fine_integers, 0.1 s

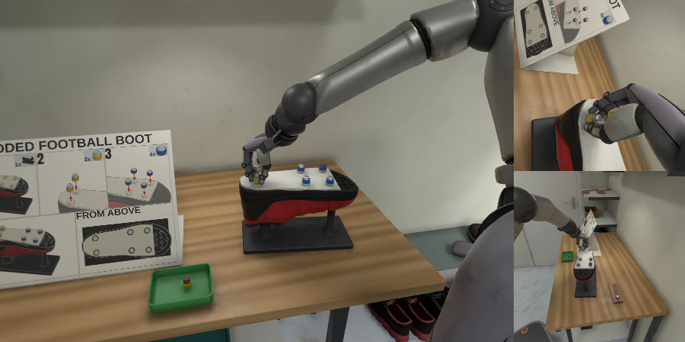R 524 -106 184, -1 0 -100, 100 1 -1, 10, tips 13 28 104, 20 50 105, 5 52 105, -8 36 47. Base. Camera 101 304 510, 64 -61 -47, -70 -72 0
52432,-10648,18369,-22029,-22312,105,1024,1304,2812,10381,2032,4992,10480,532,5201,10544,-819,3584,4712,0,0,0

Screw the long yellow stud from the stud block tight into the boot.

52505,-10718,18396,-27183,-15676,-37,0,1388,3823,10091,1924,4538,10326,474,4584,10327,-816,3547,4740,-6,2,1
